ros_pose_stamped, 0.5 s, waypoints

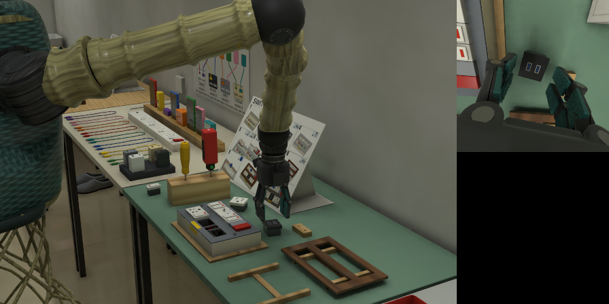R 665 -317 69, -1 -1 -100, 91 -41 -1, 59. Base. Camera -431 -1473 789, 60 73 -32, 77 -64 -2
pose: {position: {x: 0.6655, y: -0.3171, z: 0.0687}, orientation: {x: -0.841, y: -0.542, z: 0.006, w: 0.000}}
gripper: {position: 0.0585}
base: {forward: 0.0000, left: 0.0000, turn_left: 0.000}

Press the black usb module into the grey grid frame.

pose: {position: {x: 0.6655, y: -0.3162, z: 0.0511}, orientation: {x: -0.843, y: -0.538, z: -0.002, w: 0.000}}
base: {forward: 0.0001, left: 0.0000, turn_left: 0.001}
